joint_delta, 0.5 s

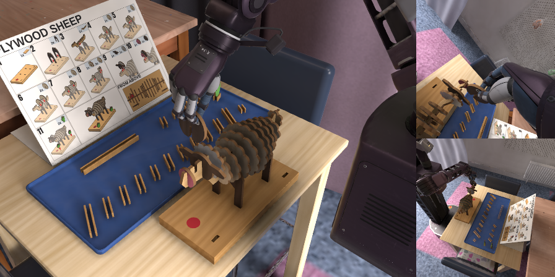R joints 134 21 -106 112 126 -44 -14, 372 88 292, 18 -6 -98, -3 100 -6, 2, tips 13 33 104, 17 48 103, 3 47 102, -8 34 55, -18 33 50. Torso joints 531. Base. Camera -8 492 712, 50 -57 -65, -75 -66 0

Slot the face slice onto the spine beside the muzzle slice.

R497467484531468556541498t501508497i500497499m500497499r500500500l500500500 B500500500
